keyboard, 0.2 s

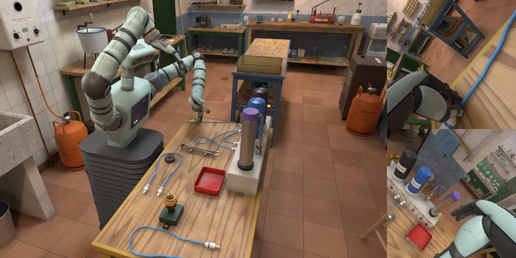R -100 316 1005, 0 100 0, 95 0 -30, 81, tips 13 -10 103, 18 89 104, 3 90 105. L 20 788 1457, -11 99 3, -25 0 -97, 1, tips 13 -30 105, 21 -45 106, 6 -43 106. Base. Camera 1662, -1 50 86, 100 2 0

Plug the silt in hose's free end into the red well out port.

L> d1 r11 x1
